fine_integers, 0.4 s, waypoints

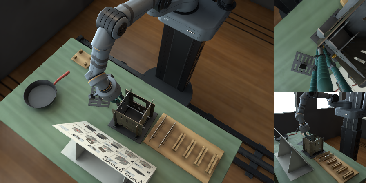R 525 -28 821, -25 19 -95, -4 98 21, 16. Base. Camera 970 341 1960, -42 -26 -87, -57 82 3
52530,-2848,82123,915,-28731,-2964,1633,0,0,0

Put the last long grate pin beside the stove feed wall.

52513,-2137,82160,938,-28724,-2974,45,-1,23,0
